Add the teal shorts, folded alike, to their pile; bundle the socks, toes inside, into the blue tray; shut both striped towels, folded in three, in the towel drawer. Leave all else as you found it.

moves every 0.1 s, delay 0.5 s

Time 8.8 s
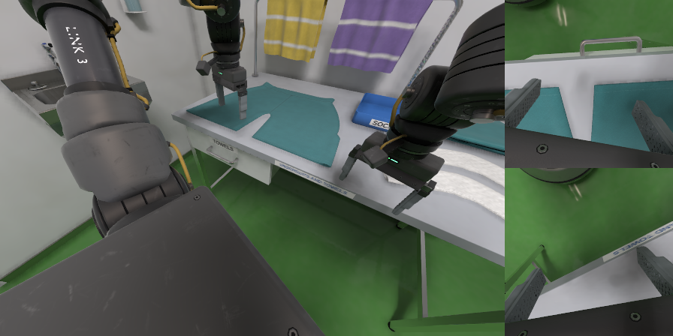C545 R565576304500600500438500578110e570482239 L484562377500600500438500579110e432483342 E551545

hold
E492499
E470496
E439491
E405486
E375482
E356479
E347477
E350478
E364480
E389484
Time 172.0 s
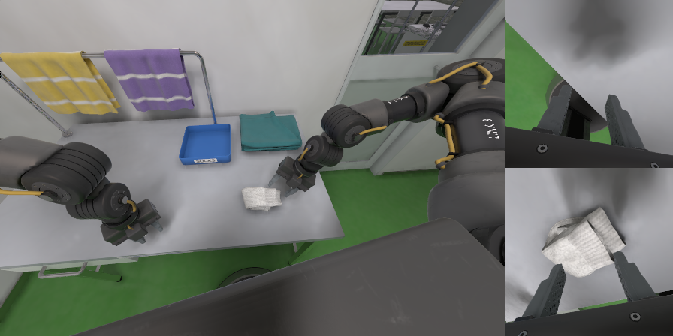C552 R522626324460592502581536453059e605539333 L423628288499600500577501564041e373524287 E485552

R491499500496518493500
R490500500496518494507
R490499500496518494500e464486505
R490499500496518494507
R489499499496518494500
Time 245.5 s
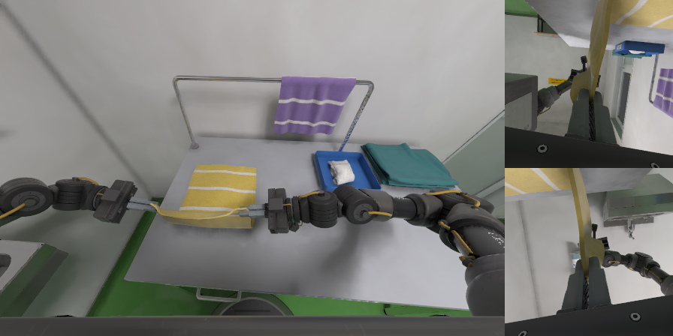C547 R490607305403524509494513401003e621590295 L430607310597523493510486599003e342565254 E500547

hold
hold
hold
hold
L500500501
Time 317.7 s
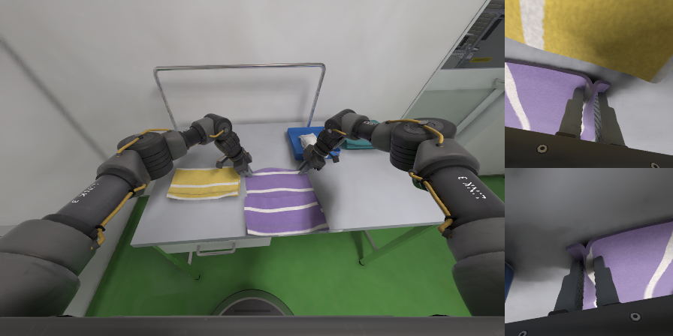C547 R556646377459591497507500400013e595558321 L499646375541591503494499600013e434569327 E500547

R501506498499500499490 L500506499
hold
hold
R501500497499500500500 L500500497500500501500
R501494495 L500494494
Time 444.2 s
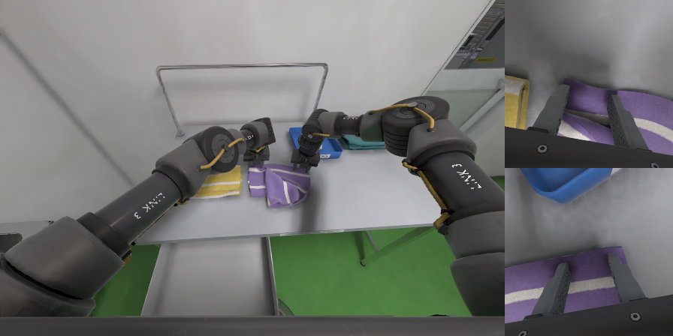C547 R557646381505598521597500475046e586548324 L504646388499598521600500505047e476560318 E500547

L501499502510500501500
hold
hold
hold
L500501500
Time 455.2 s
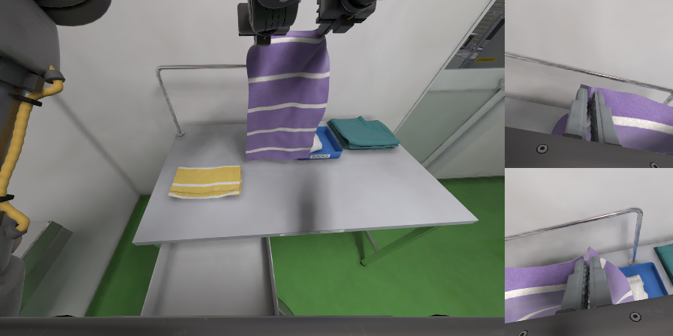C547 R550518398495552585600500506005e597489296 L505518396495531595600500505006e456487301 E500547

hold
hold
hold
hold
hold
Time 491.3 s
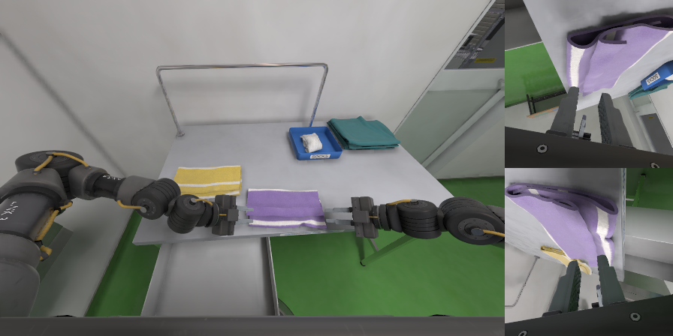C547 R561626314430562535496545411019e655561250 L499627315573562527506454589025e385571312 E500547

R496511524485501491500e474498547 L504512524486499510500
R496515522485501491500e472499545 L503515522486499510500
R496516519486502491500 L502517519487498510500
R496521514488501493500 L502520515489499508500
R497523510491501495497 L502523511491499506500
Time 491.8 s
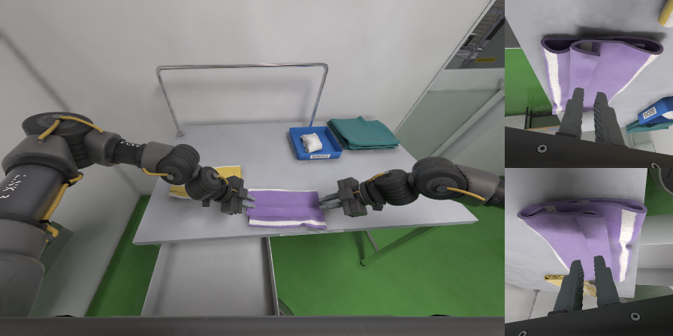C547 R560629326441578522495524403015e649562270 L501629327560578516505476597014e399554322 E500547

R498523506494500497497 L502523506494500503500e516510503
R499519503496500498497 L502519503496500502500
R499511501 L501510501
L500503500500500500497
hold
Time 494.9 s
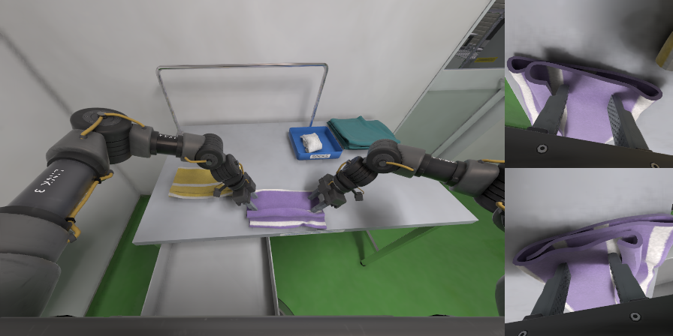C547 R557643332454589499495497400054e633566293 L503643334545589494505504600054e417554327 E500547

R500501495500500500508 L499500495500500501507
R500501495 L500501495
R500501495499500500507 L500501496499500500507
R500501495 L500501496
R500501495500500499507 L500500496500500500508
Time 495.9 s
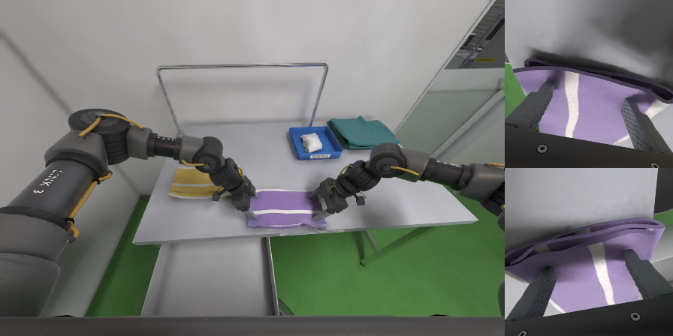C547 R557643328454589499495497400089e635566291 L503643330545589494505504600089e416555326 E500547

hold
hold
hold
R500490499499500499497 L499490500499500500497
R501479499499499498495 L499480499500501500494
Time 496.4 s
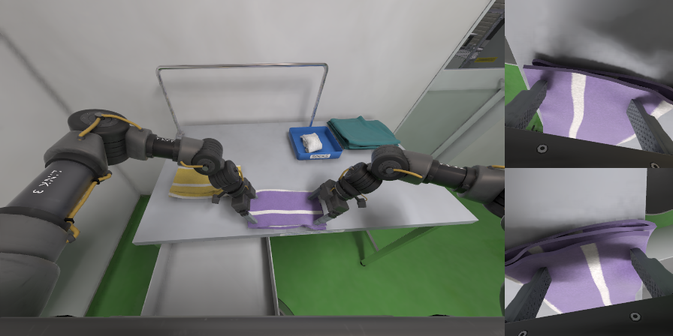C547 R557643326454589500495497400096e636566290 L503643328545589495505503600096e415555326 E500547

R501478500501494497500 L499478499502506502500
R501485499504487495500 L499485498504512504500
R500492498505483494500 L500492498506516505500
R500494497506482494496 L501495498507517506496
R499496496506482494500 L501496496507517506500
R499496495507481494497 L502495495507518506500e521481502
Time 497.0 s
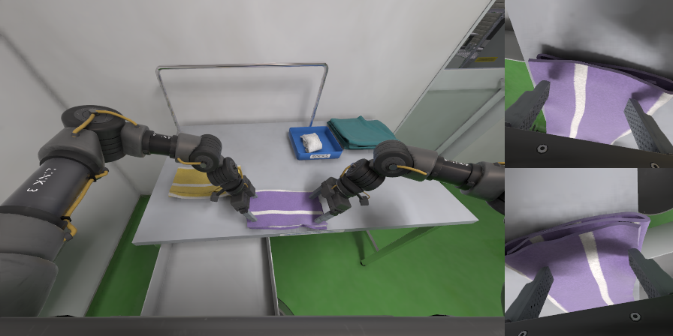C547 R557638326455589499496497400091e636564290 L502638328545589494506503600090e414553326 E500547

R499497494506481494500 L502496494506518506500e523482501
R498497495506482494500 L502497494506518506495
R498498495506482494500e489489512 L502498494507517506500
R498498495507482494495e489485512 L502499494507518506500
R499499494507482493500 L502499495507518506500
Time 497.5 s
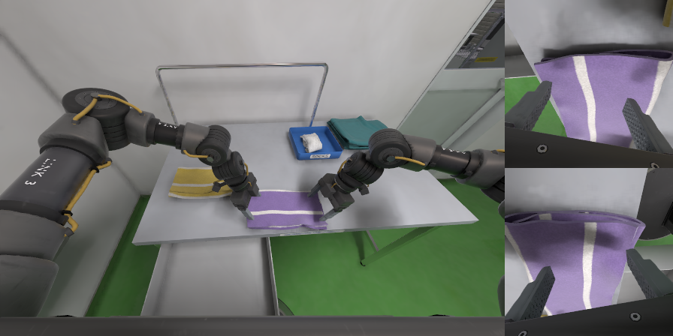C547 R557634325465593496524505403084e633560295 L502634326535593493532495594086e421544327 E500547

R499499495507482493497e487487512 L503499495506518506495
R499500496506482494500e488484510 L503499496507518506500
R498500496506482494500e487482512 L502501496507518506500
R499501496506482494500e487489510 L501502495507518506500
R498501496506482494495e488492510 L501501496507517505495
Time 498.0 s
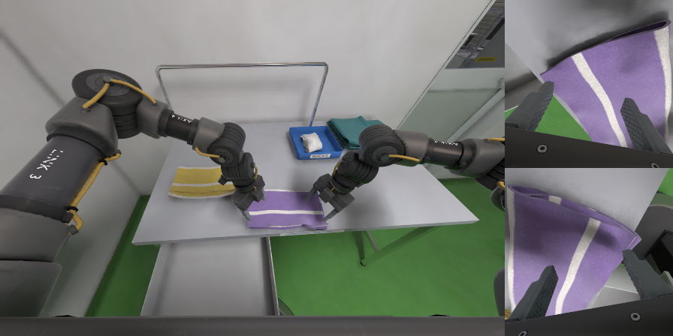C547 R556633322476597497553511416079e628554300 L503633324524597495560489579081e432536327 E500547

R499502496506482494500e485490510 L501502496507517506500
R499502497507482494500e485487510 L502502497506517506497
R499503497507481494500 L503503497507518506500
R498504497506481494495 L502504497507518506500
R498504497506482494500e484491510 L502504496507518506500
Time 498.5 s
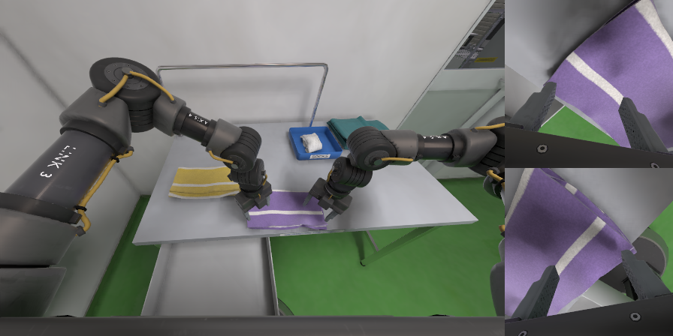C547 R556634320487599502580512440071e621548307 L505634321513599502584488553071e444531326 E500547

R499505497506482494500e479487511 L502504497506518506495
R499505497507482494500 L502505496506518505500e518503496
R498505497507483494496 L502506497507517505500e514510498
R498505497505486495500 L502505497506514504500e511512499
R499504498503490496500 L502504498504510503500e507510500
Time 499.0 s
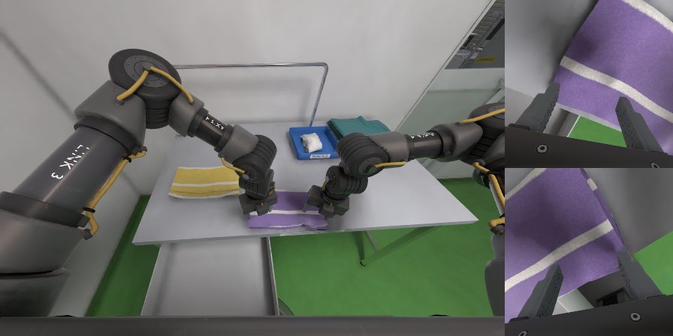C547 R555635319495599510594508467066e615544311 L505635320505599510596492527068e453529324 E500547

R500502499502494498500 L501502499502505502500e504506500
hold
hold
hold
R500505501 L500505500
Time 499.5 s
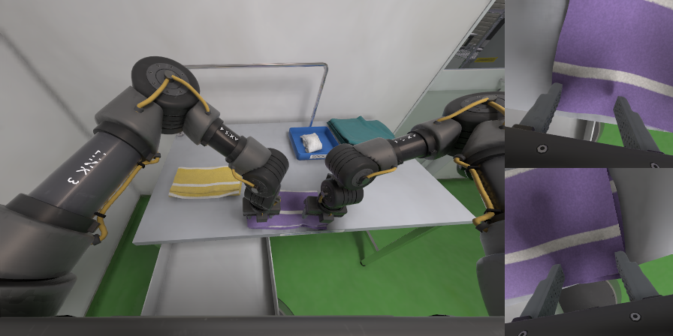C547 R554638317500598519600501494062e607542315 L506638319501598519600499500063e461531322 E500547

R500510501500501500500 L500510501e498514503
R501514501 L500514501e495522505
R500513502 L499513501e493520505
R500508501
L500503500
L500500500501500499497
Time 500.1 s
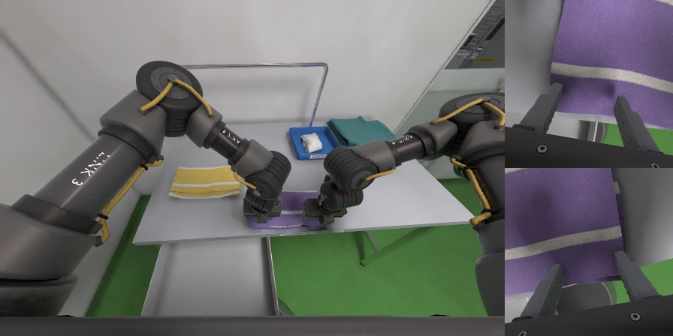C547 R554638317501598520600500497062e606543316 L507638318500598521600500497063e462533322 E500547

L500500500500500499496
L500500500500500500509
hold
hold
hold
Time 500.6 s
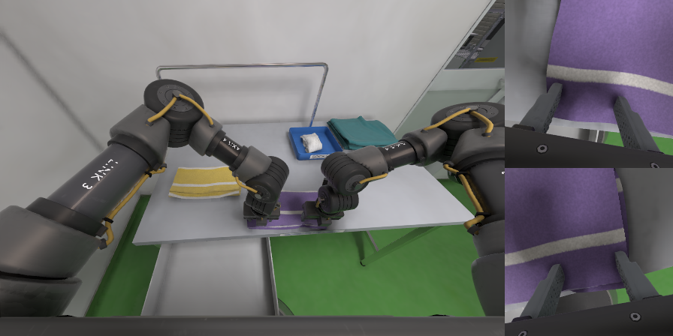C547 R555643318501598520600500497062e606547316 L507643319500598520600500497063e461540323 E500547

hold
R500501501 L500501500
R500503501 L500502500
R500504501 L500504500
R500504500 L500504501
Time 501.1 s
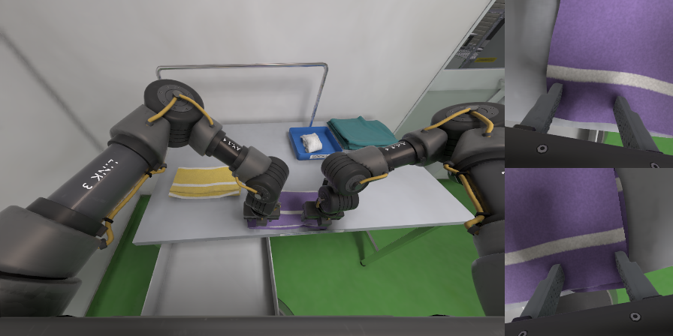C547 R554643318501598520600500497062e606547316 L507643319501598521600500497062e461540324 E500547

R500503501 L500504501
L500504501
R500503501
hold
R500503501500500500495 L500503501500500500495
R499503501
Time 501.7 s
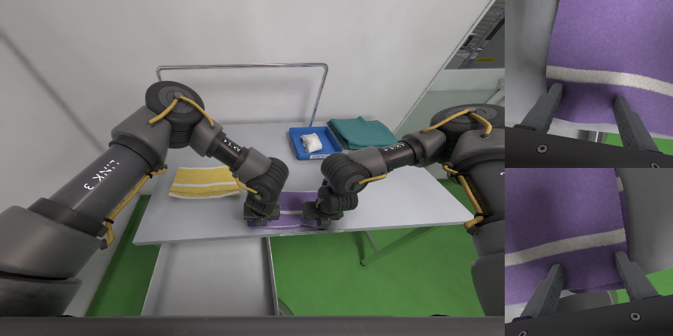C547 R555644318501598520600500497062e606548316 L507644319501598521600500497062e461541324 E500547

R499503501500500500490 L501504501500500500490
R499503501 L501504501
R500504501500500500497 L501503501500500500497
R499504501 L501503501
R500503501500500499495 L501504501500500501494
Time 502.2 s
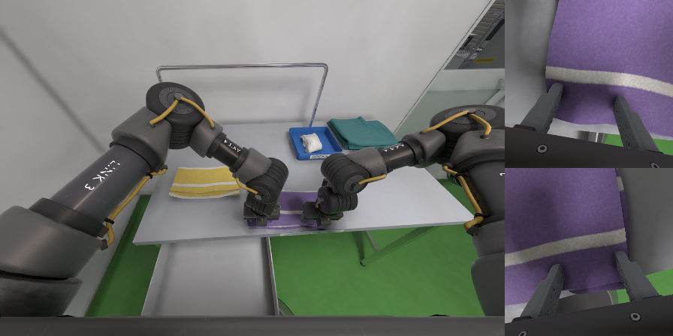C547 R554644318501598520600500497057e607549316 L507645319501598521600500497057e461541324 E500547

R499503501
R500504501500500499495 L500504501500500501495
R499504501 L501504501
R500504501500500500495 L501504501500500500495
hold
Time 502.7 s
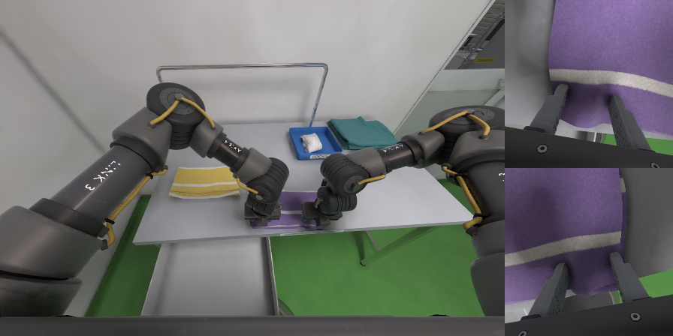C547 R553645318500598521600501497046e606549317 L508645319501598521600499497045e461542324 E500547

R500504501499500499494 L501504501499500500495
hold
R500504501500500499495 L501504500500500501495
L501504500
R501504501500500500495 L501504500500500500495
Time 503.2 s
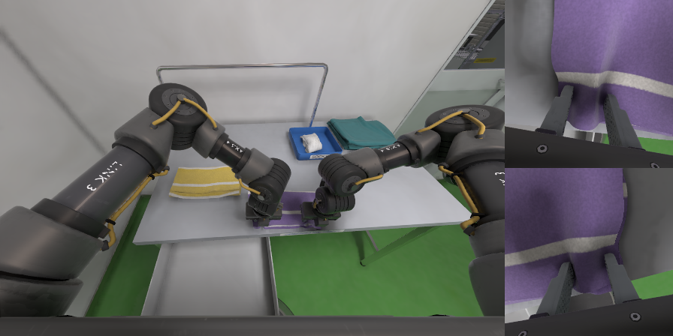C547 R553645318500598521600501497038e605549317 L509645319501598521600499497037e462542324 E500547

R500504501 L501504501499500500500
R500504501499501499493 L501504501499500500494
hold
R501504500500500499494 L501504500500500501494
R500504500
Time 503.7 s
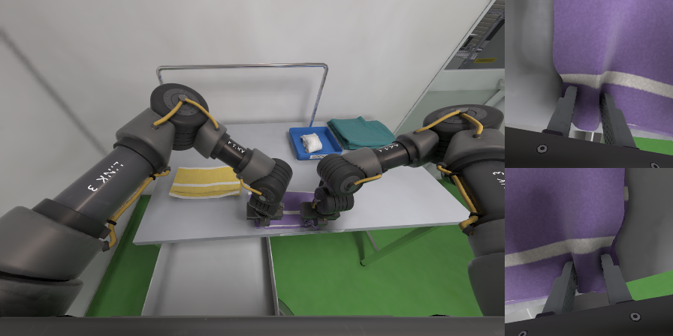C547 R552645319500598521600501497027e604549318 L509645319501598521600499497026e463542324 E500547

R500505500500500499492 L501504500500501500493
L501504500
R500504500499500499491 L501505500499500500492
R499504500499500500491 L502504500499500501492
R499504500499500500492 L503504500499500501493
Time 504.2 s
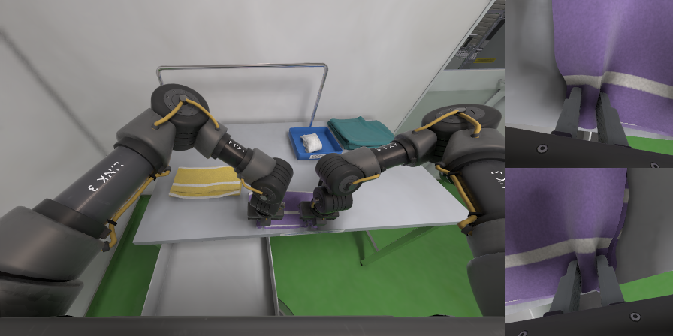C547 R551645319500598521600500497020e604549318 L510645319501598521600500497019e463542323 E500547

R499504500499500500492 L502504500500500500493
R500504501500500500492 L501504500500500500493
hold
hold
hold
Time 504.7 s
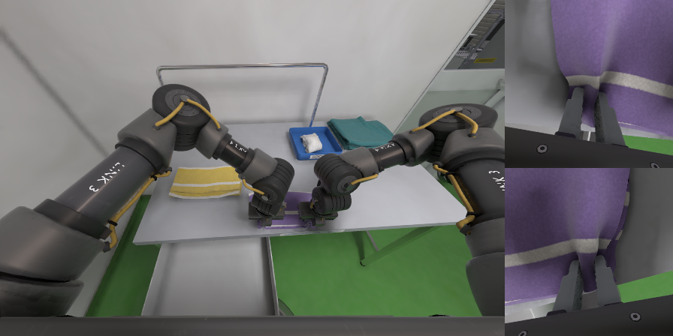C547 R551645319501598521600500496016e602549318 L511645319501598521600500497014e464542323 E500547

hold
R500504500
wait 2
R500498501498500500500 L501498501499500500500
R499491501 L501491501498500500500
R499481501497500499500 L500481502497501500500
R499474501497500499500 L500473502496501500500
R499469501497500499500e498466498 L499469502496500500500
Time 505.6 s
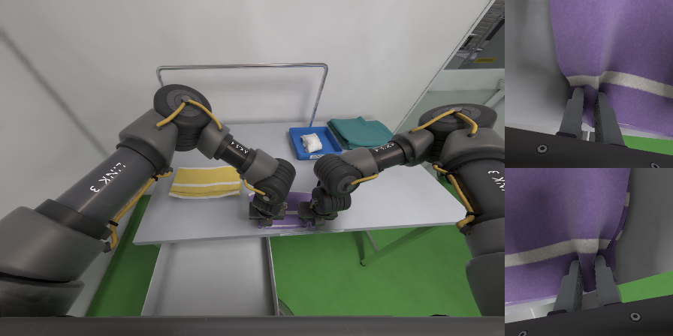C547 R550645319500598521600500496015e602549318 L511645319501598521600500497013e464542323 E500547

R499469501497500500500e500460495 L500469502
R500469502497500500500e500462494 L500470503498500500500
R500470503497500500500e503469492 L500470503498500500500
R500469504497500500500 L500469504497500500500
R499470504 L500470503497500500500
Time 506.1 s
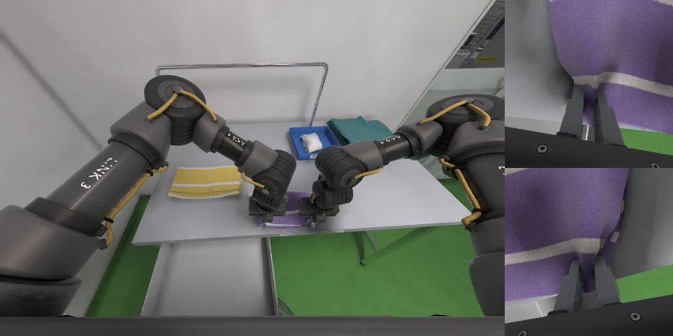C547 R550637319501598517600500497015e602540317 L511637320501599517600500496013e461535323 E500547

R499470504498500500500 L499470504497500500500
R499471504498500500500 L500471504
R500476503498500500500 L500476503498500500500
R500483503498500500500 L500483503
R500491502 L500491501
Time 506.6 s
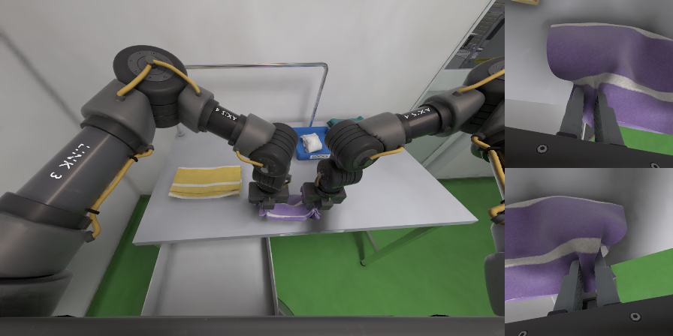C547 R550621320501599513600500497015e603524314 L511621321501599513600500496013e457524322 E500547

R500497501
hold
hold
hold
hold
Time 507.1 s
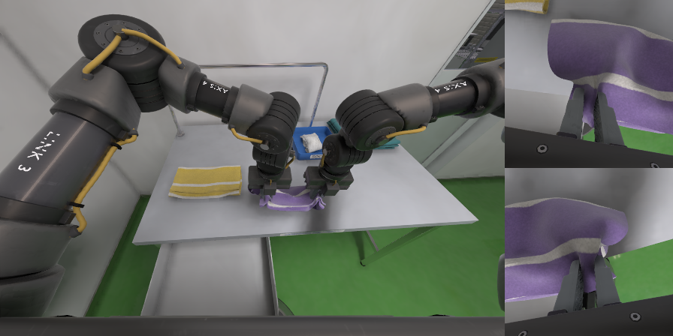C547 R550610322500599510600500497015e605517311 L511610323501599510600499497013e454518320 E500547

hold
hold
hold
hold
B496500504
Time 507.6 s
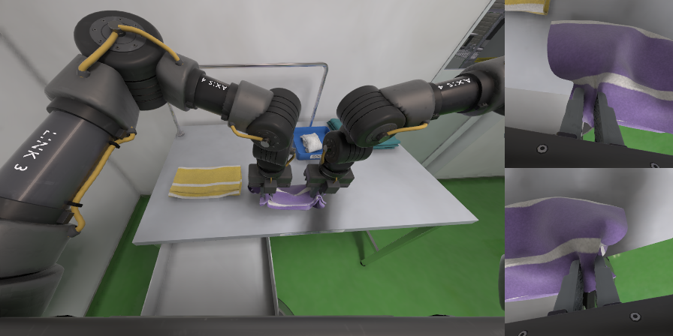C547 R550609322500600510600500497015e605517310 L511609323501600510600499497013e454517320 E500547

B484500514
R499499499500500499500 B468499526
L497498496 B455499532
B449499535
B451499534
R501501500 B461500528
L501502505 B476501516
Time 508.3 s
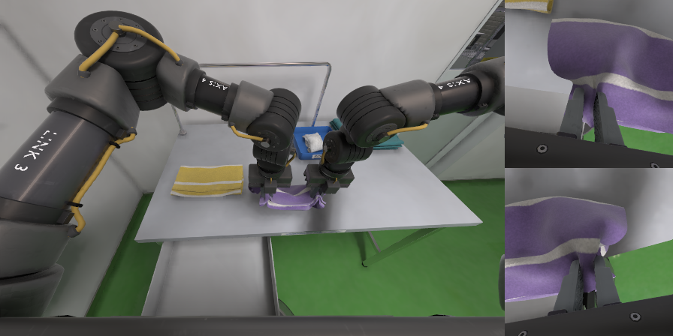C547 R549610321500600509600500497015e604517309 L511610322501600509600500497013e454517318 E500547

R501503505 L501502505
hold
hold
L500500500
hold
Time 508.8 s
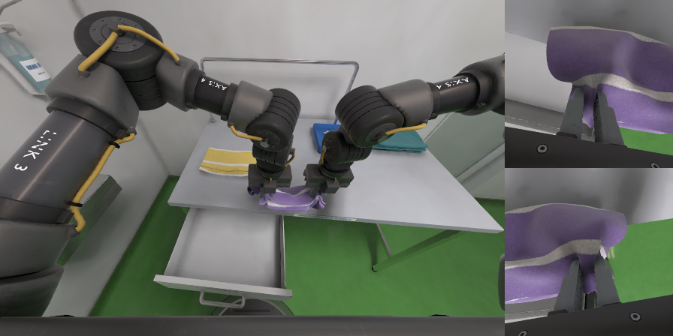C547 R550609322501599510600499497015e605517312 L511609323501599511600499496013e454517322 E500547

hold
R501500500
hold
hold
hold
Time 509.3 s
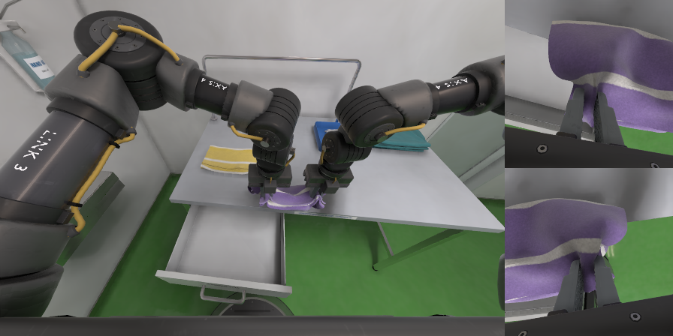C547 R549610322501600509600499497015e604517310 L511610323501600510600500496013e454517320 E500547

B500500500
hold
hold
hold
hold
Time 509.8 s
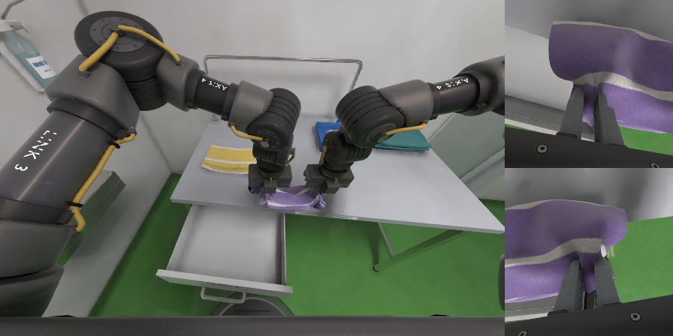C547 R550610322501600509600499497015e604517310 L511610323501600510600499496013e454517320 E500547

R490500496 L490500498500500500500
R480500493499501500500 L480500496499501500500
R468501489 L468501493
R460501487498502500500 L460502492498501500500
R457503485498502500500 L457503490498502501500
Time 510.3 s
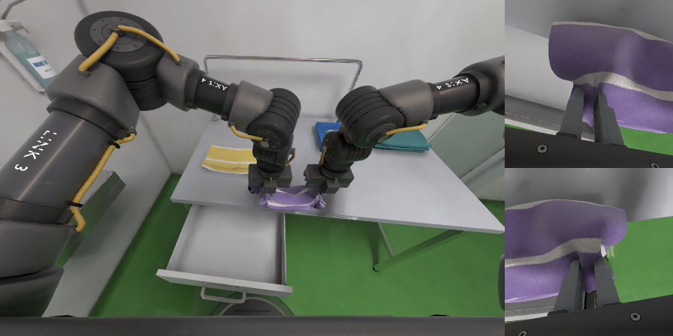C547 R550610322501600510600499497015e604517310 L511610323501600510600499496013e454517320 E500547

R458503485498502501500 L457503490497502501500
R460504486498502501500e457499509 L460504489497502501500
R461505486498502501500 L461505490
R462506487498502500500 L462506490498502500500e465501498
R461507487498502501500 L461508489498502500500
